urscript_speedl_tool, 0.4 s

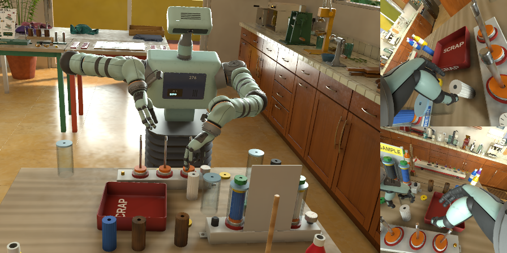R -90 477 1219, 50 86 -8, -16 0 -99, 36, tips 13 15 105, 20 64 106, 6 63 105. L 53 593 1164, 1 100 1, 73 -1 68, 34, tips 13 -7 104, 13 -71 106, 5 -36 62. Base. Camera 1518, 2 37 93, 100 -7 0

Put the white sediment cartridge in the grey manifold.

speedl(in_tool([0.001, 0.001, -0.001, 0.00, 0.00, 0.00]), a=5) # right
rq_move(141) # right
set_thumb([0.000, 0.000, 0.000]) # right
set_index([0.000, 0.000, 0.000]) # right
set_middle([0.000, 0.000, 0.000]) # right
speedl(in_tool([-0.002, -0.002, 0.022, 0.00, 0.00, 0.00]), a=5) # left
rq_move(147) # left
set_thumb([0.000, 0.000, 0.000]) # left
set_index([0.000, 0.000, 0.000]) # left
set_middle([0.000, 0.000, 0.000]) # left
set_base([0.000, 0.000, 0.000])
